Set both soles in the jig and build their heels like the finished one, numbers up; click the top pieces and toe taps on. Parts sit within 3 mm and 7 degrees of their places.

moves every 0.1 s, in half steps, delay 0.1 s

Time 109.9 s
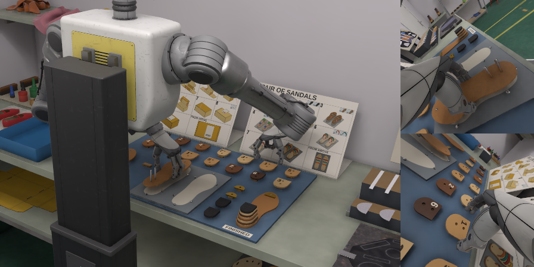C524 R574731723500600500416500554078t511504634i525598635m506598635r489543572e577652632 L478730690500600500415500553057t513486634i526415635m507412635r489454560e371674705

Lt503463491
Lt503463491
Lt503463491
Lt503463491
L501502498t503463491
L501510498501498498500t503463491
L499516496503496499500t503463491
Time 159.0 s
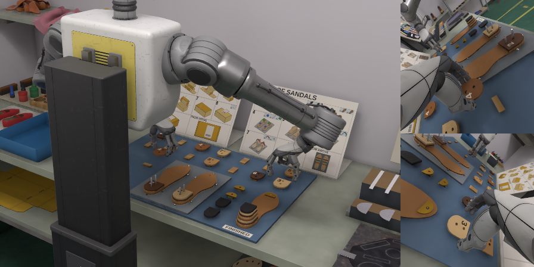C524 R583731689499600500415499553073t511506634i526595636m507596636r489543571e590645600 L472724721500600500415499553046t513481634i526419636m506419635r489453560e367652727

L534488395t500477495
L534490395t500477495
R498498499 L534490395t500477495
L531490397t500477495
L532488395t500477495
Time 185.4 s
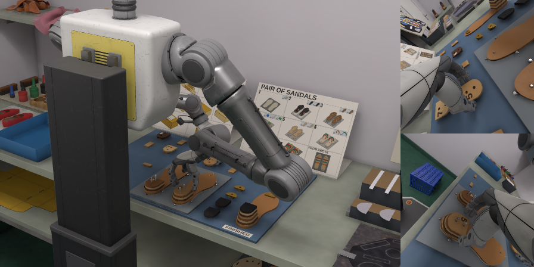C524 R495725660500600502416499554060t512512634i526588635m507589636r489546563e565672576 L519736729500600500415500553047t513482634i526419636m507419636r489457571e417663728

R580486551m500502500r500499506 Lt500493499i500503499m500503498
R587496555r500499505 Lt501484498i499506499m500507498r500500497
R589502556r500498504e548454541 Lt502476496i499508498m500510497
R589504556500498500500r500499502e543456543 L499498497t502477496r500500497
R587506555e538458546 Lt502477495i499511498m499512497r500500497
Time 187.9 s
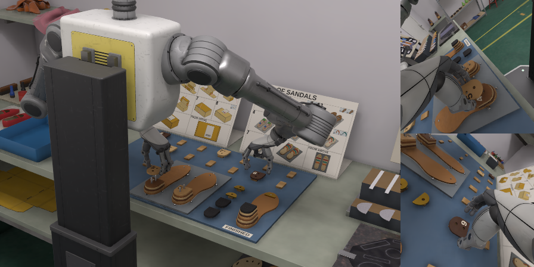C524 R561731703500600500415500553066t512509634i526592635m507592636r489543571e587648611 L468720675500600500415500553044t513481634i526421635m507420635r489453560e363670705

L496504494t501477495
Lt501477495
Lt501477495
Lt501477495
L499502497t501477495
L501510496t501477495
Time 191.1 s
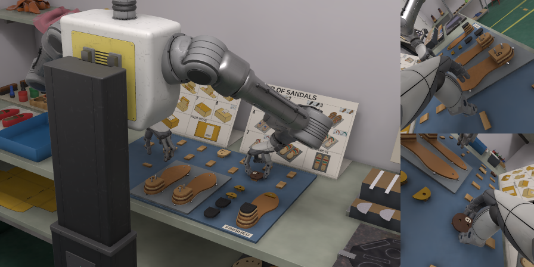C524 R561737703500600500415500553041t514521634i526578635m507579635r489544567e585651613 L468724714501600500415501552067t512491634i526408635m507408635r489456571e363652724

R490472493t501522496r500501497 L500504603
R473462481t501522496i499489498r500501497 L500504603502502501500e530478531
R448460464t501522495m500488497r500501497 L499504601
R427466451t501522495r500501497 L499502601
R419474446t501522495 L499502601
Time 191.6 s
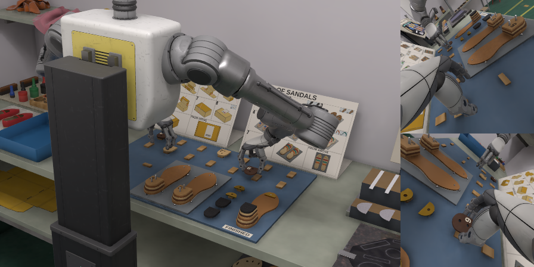C524 R553729698500600500415500553041t514520634i526578635m507578635r489545562e588648607 L468725743501600500415501553067t512491634i526408635m507408635r489456571e369644734

R417480446t501522495r500501498 L500504603
R417484446t501522495r500501499 L500504603
R417486446t501522495 L501504601
R415488445t501522495 L499506601
R415488445t501522495 L500508592501500503500
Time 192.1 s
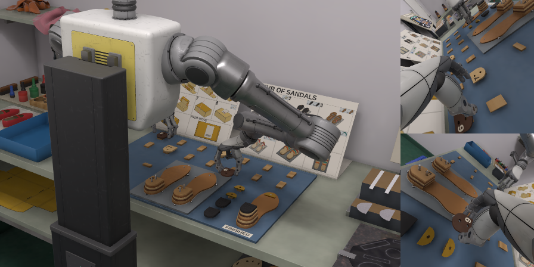C524 R530724683500600500416500554041t514520634i526578635m507578636r489546560e586651595 L468727772501600500415501553067t512491634i526408635m507408635r489456571e382643739

R415486445t501522495 L500510578
R415486445500498500500t501522495 L501512557
R415486445t501522495 L498516533
R419486446t501523495 L498514514
R427488451t501522495
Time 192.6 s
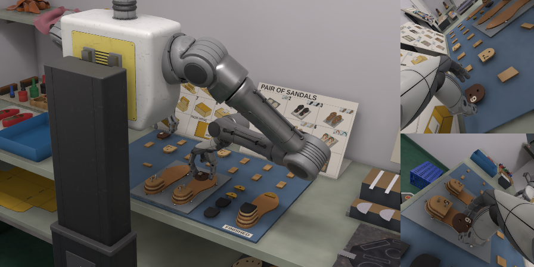C524 R507721669501600500415500553041t514520634i526578635m507578636r489546560e578661586 L468731789500600499415501553067t512491634i526408635m507408635r489456571e400644742

R438492459t501522495 L498498499
R450498467t501522495 L498498499
R464504476t501522495
R476506484t501522495
R487506489t501523495
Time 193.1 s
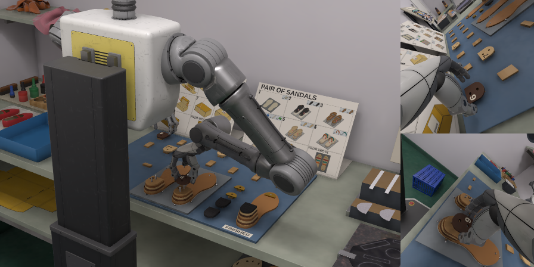C524 R493720660500600500415500553041t514520634i526578635m507578636r489546560e569669580 L468731789500600500415500553067t512491634i526408635m507408635r489456571e402644742

R496504494t501523495
R499500497t501522495
Rt501522495
Rt501522495
Rt501523495
Rt501523495
Rt501522495 L499496496
Rt501522495
Rt501522495 L499496496
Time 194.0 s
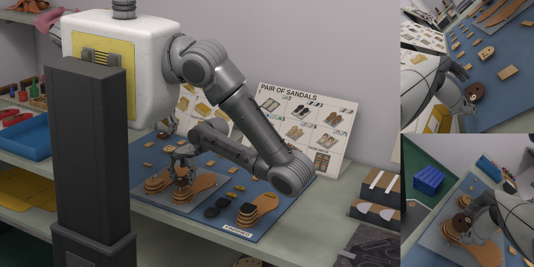C524 R492721659500600500415500553041t514520634i526578635m507578636r489546560e568670579 L468731789500600500415500553067t512491634i526408635m507408635r489456571e401644742

Rt501523495m500489497
Rt501523495
Rt501522495
R500506500499502502500t501522495
R502514501499504504500t501522495
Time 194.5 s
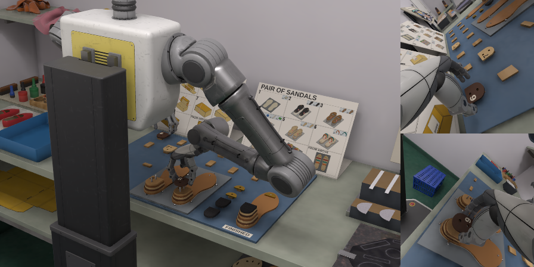C524 R492721659500600500415500553041t514520634i526578635m507578636r489546560e568670579 L468731789500600500415500553067t512491634i526408635m507408635r489456571e401644742

R501514498t501522495
R501510498t501522495
R499510497502500501500t501522495
R499510497t501522495
Rt501522495
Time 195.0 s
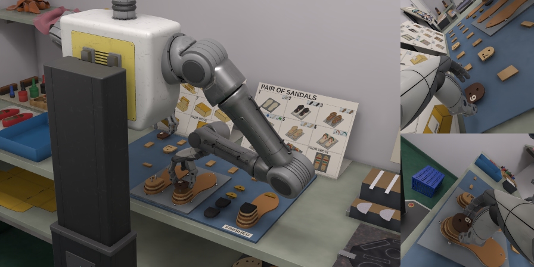C524 R493724659498600500416499554041t514520634i526578635m507578636r489546560e567671578 L468731789500600500415500553067t512491634i526408635m507408635r489456571e401644742

Rt501523495m499489497
R501506498t501523495
Rt501523495
R499502497t501523495
R499492497t501523495
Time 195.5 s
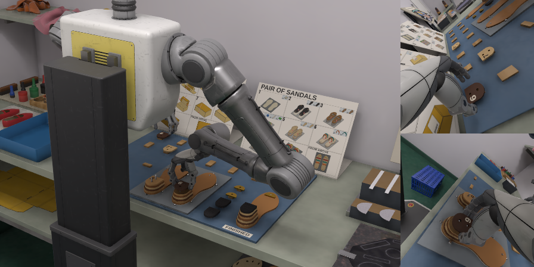C524 R493725659498600500416499554041t514520634i526578635m507578636r489546560e567671577 L468731789500600500415500553067t512491634i526408635m507408635r489456571e401644742

R501480498t501523495
R501480498t501523495
R499484497t501523495
R499490497t501523495
Rt501523495
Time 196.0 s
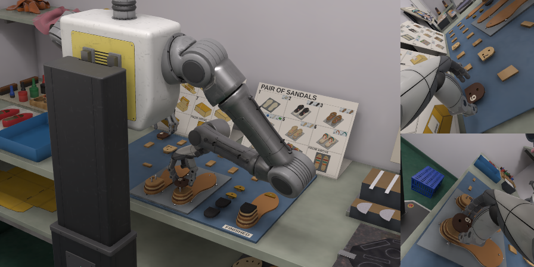C524 R493721659498600500416498554041t514520634i526578635m507578636r489546560e568670578 L468731789500600500415500553067t512491634i526408635m507408635r489456571e401644742

Rt501523495
Rt501523495
Rt501523495
Rt501523495
R499502497t501523495
R499508497t501523495
R501512498t501523495
R501510498t501523495
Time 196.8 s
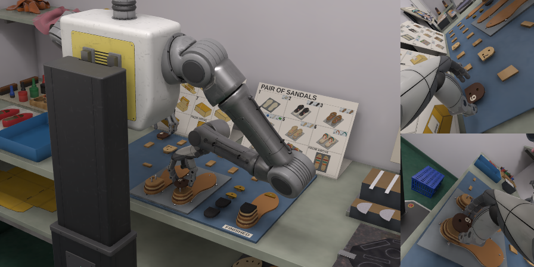C524 R493722659498600500416499554041t514520634i526578635m507578636r489546560e568670578 L468731789500600500415500553067t512491634i526408635m507408635r489456571e401644742

R499510497t501523495
R498510499t501523495
R498508499t501523495
Rt501523495
R501500498t501523495
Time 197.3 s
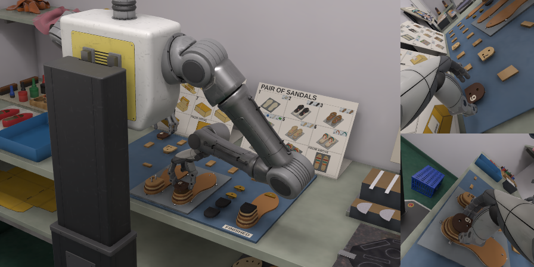C524 R492725659498600500416499554041t514520634i526578635m507578636r489546560e567671578 L468731789500600500415500553067t512491634i526408635m507408635r489456571e401644742

Rt501523495
Rt501523495
R499504497t500512498i499495499m500494499 L501504498t501497500i500504500m500504500
R501514498t500501500i500499500m500499500 L501516498t501495500i500505500m500505500
R501516498t500499500i500501500m500501500 L499522497i500505500m500505500
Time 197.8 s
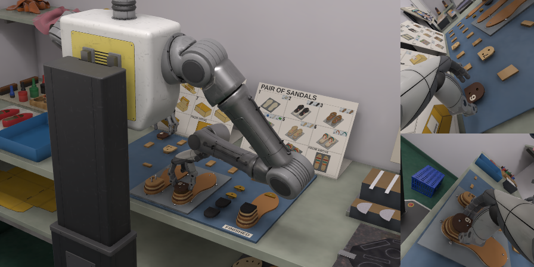C524 R492726659498600500416499554042t514520634i526578635m507579636r489546560e567671577 L468732789500600500415500553064t512489634i526410635m507409635r489456571e402644742

L499520496t501495500i500505500m500505500
Rt500499500i500501500m500501500 L499514496t501496500i500505500m500505500
Ri500501500m500501500 L499506497t501496500i500505500m500505500
R501490503t499496500i500506500m500505500 L501500498t501496500i500505500m500505500
R503474509t499492500i500510500m500511499r500498505 Lt501496500i500505500m500505500
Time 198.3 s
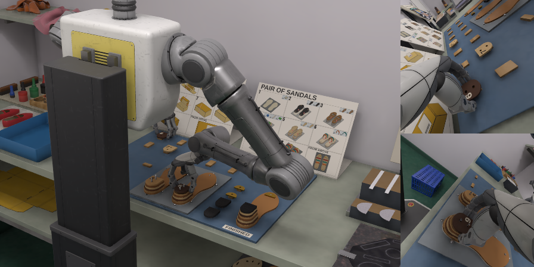C524 R493727659498600500416499554046t513518634i526580636m507581636r489546560e567671577 L468737789500600500415500553049t513483634i526417635m507417635r489456571e406646741

R514468530t499492500i500510500m500511499 Lt501496500i500505500m500505500
R525474559t499496500m500507500r500500507 L499498497t500501500i500505500m500505500
R533484580m500502500r500499506 Lt500495499i499502499m500502499
R538494590r500499506 Lt501486498i499504499m500504498r500500497
R540502591 Lt502477495i499507498m500507497
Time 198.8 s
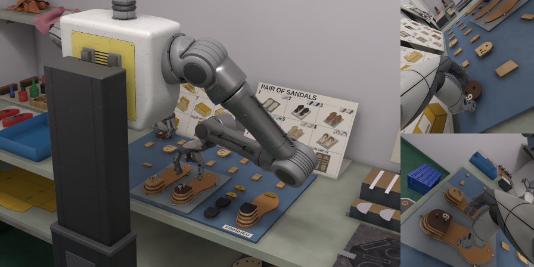C524 R499722674498600500416499554064t512510634i526591636m507592636r489544568e572668589 L468737789500600500415500553044t513482634i526422635m507422635r489456571e406646741

R541504589501500498500e510486575 Lt502478496i499509499m499509498r500500497
R538504590 Lt501478496i499511498m499511497r500500497
R539506588 Lt501479496r500500497
R540506591 L499488491t501479496r500500497
R540506591 L499470483t501479496r500499497
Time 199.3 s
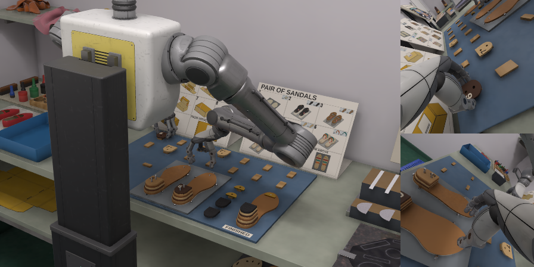C524 R510724699499600499416500554064t512511634i526591636m507592635r489544571e575664610 L468737789500600500415500553042t514479634i526421635m506421635r489456566e406646741

R538506590 L498458460t501479496r500499497e437484505
R539504588503500499500 L498458428t501479496r500499497e416484498
R539504588 L496468402t501479495r500499497e416490492
R539504588 L498476390t501479495
R539506588501500498500 L498484390t501479495r500499499
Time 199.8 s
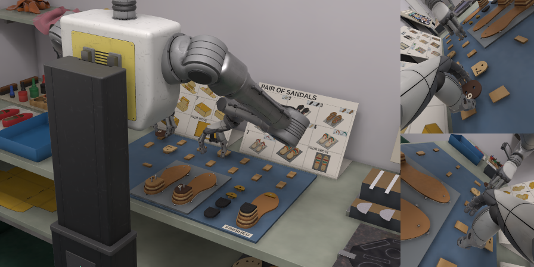C524 R521726725499600500416499554064t512511634i526591636m507592635r489544571e573658631 L468728772499600501415499553042t514479634i526421635m506421635r489455561e386643741

R541506589 L500488389t501479495r500499499
R536508579 L500488391t501479495
R530512564503500499500 L498488390t501479496
R521514545 L498488388t500479496
R513514525 L500488389t500479495
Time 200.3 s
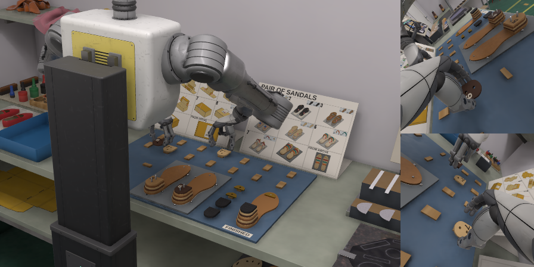C524 R530729747499600500415500553064t512511634i526591636m507592635r489544571e562652652 L468724742500600501415499553042t514479634i526421635m506421635r489454560e370643735

R507512511 L500488389t500479495
R504506501501500498500 L500488391t500479495
L500488391t500479495
L500488391t500479495
L498488388t500479495
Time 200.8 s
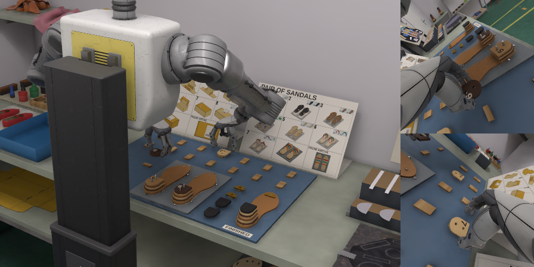C524 R531732750500600500415500553064t512511634i526591636m507592635r489544571e558652657 L467721712500600500415499553042t514479634i526421635m506421635r489454560e363649727

L498490388t500479495
L500490395t500479495
L500490401t500479495
L500494416t500479495
L500498429t500479495
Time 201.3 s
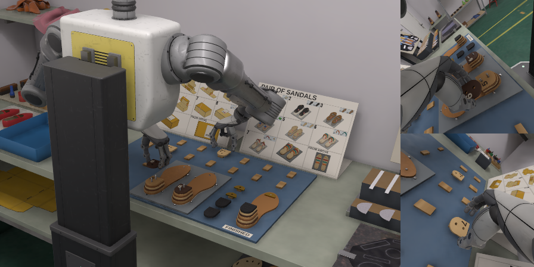C524 R531732750500600500415500553064t512511634i526591636m507592635r489544571e558652657 L467719684500600500415500553041t514479634i526421635m506421635r489454560e362662714

L501502446t499479495
L499508464t499479495
L500508481t499479495
L499504491t499479495
Lt499479495
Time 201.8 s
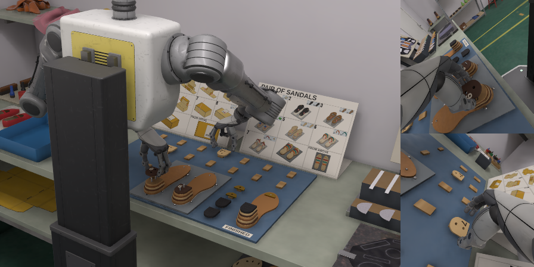C524 R531732750500600500415500553064t512511634i526591636m507592635r489544571e558652657 L467720674500600500415500553042t514479634i526421635m506421635r489454560e362669706

Lt499479495
Lt499479495
Lt499479495
Lt499479495
R502496494 L501500498t499479495
Lt499479495
Lt499479495
Lt498479495
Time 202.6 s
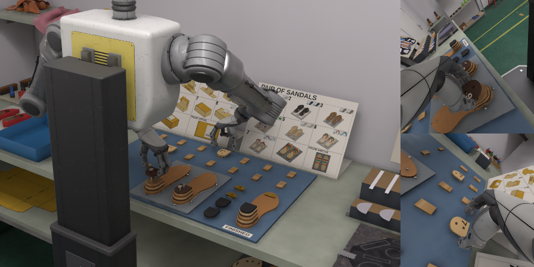C524 R532731749500600500415500553064t512511634i526591636m507592635r489544571e558652656 L467720674500600500415500553042t514479634i526421635m506421635r489454560e362669706

Lt498479495
L501500498t498479495
L503506497498500499500t498479495
L506512496496500499500t498479495
L504512495t498479495
L501510496498500499500t498479495
L499510497t498479495
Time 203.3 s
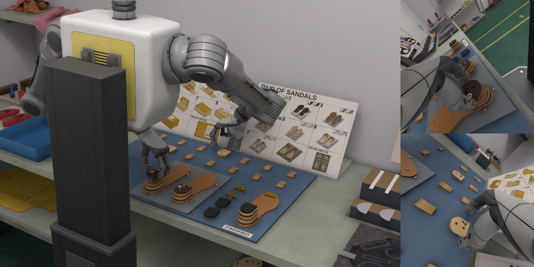C524 R532731749500600500415500553064t512511634i526591636m507592635r489544571e558652656 L468723674500600498415501553042t514479634i526421635m506421635r489454560e362670705

L499510497t498479495
Lt498479495
Lt498479495
Lt498479495m500510497
Lt497479495
Rt500501500i500498500m500498500 L501500498t498484497i499508499m500508498
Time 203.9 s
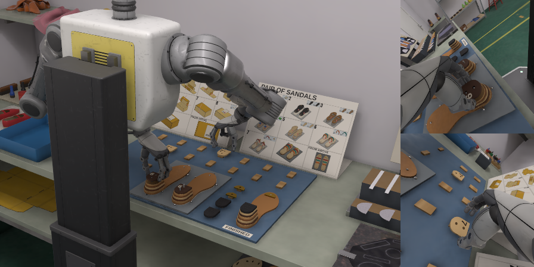C524 R532731749500600500415500553064t512511634i526591636m507592635r489544571e558652656 L468725674501600497415502553042t514479634i526421635m507421635r489454560e362670705

R499510496t501504500i500495500m500495500 L501510498t499495499i500503499m500503499
R499520496 L500516500t500501500i500499500m499500500
R499522496t501504500i500495500m500495500 L500512500m500499500
R501516498t501504500i500495500m500495500 L501502498i500499500m500499500
R499508497t501504500i500495500m500495500 Lt500501500i500499500m500499500
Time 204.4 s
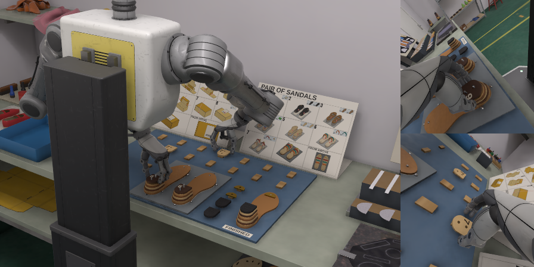C524 R532735749500600500415500553056t513514634i526586636m507587635r489544571e556653657 L468727674501600497415502553045t513481634i526420635m506420635r489454560e362670704

R499502497t501504500i500494500m500495500 L500494500t500502500i500497500m500497500
Rt501504500i500494500m500495500 L502480507t499506500i500493500m500493500r500501503
R501498496t501504500i500494500m500495500 L504468520t499508500i500490500m500490500r500501506
Rt501504500i500494500m500495500 L506472552t499506500r500501506
Rt500499500i499499500m500495500 L509482583502500501500r500501506
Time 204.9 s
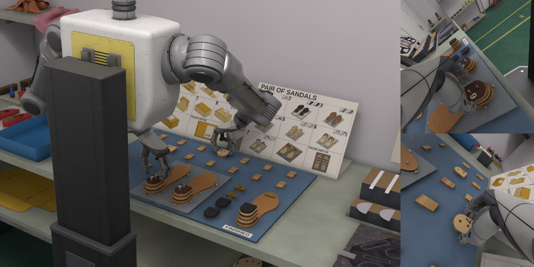C524 R531737749500600500415500553043t513519634i526578636m507579635r489544571e555653658 L468723676501600498415502553057t513486634i526413635m507413635r489455563e363668707

Rt500505499i499497499m500498499 L512494599r500501505
Rt501514497i499494498m499496498r500500498 L512504605r500501504
Rt502523495i499490497m499493497r500500497 L512506605r500501503e519456552
Rt502523495i499489498m499491497r500500497 L511506602502500501500
Rt502522496i499488498m500490497r500500497 L511508602
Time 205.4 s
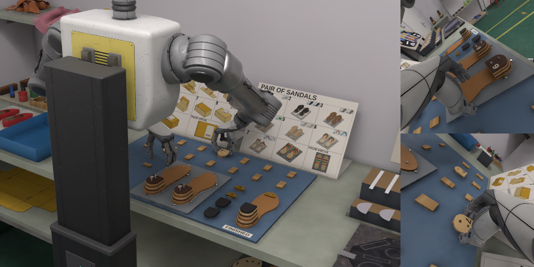C524 R532737749500600500415500553040t514521634i526576635m507577635r489544570e555653657 L471723703500600498415501553064t512490634i526409635m507409635r489456570e366656723

R499494496t501522496r500500497 L513508603
R497478491t501522496r500500497 L513508603
R492464479t501522495i498488497r500501497 L513508603502500501500
R481460450t501522495r500501497 L512508600
R469464421t501522495r500501497 L511508596
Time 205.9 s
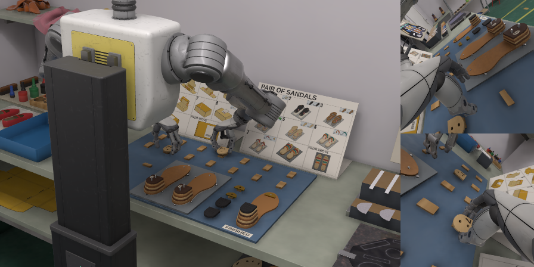C524 R531733748500600500415500553039t514521634i526576636m507577635r489544565e559653654 L474726733500600499415501553064t512490634i526409635m507409635r489457571e373646734

R461470406t501522495r500501497e555512421 L511510583
R457480400t501522495 L510514568504500499500
R458486402t501522495r500501498 L504518545
R456488402t501522495r500501499 L503516524502500501500
R456488402t501522495 L499510508
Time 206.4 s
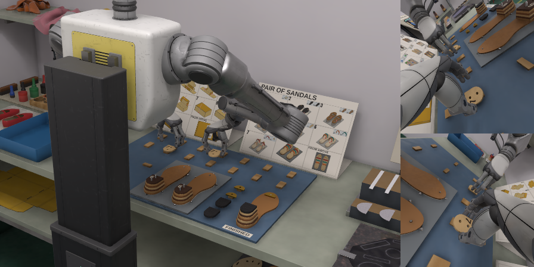C524 R521726724501600501415500553039t514521634i526576636m507577635r489546561e573657632 L477730754501600500415501553064t512490634i526409635m507409635r489457571e383645738

R457488400t501522495 L500502500
R459488400t501522495
R458490402t501522495
R458490402t501522495
R458490402t501522495
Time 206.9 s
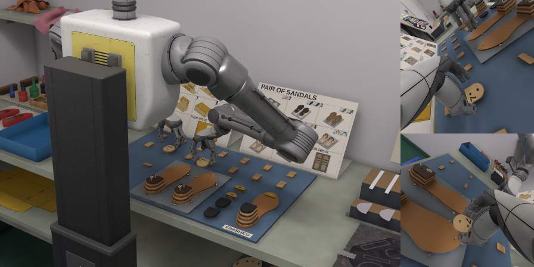C524 R509723697500600500416500553039t514521634i526576636m507577635r489546560e576663611 L477731755500600500415500553064t512490634i526409635m507409635r489457571e384646738

R457488404t500522495
R459488405t500522495
R460490409t500522495
R465494419t500522495
R471496434t500522495
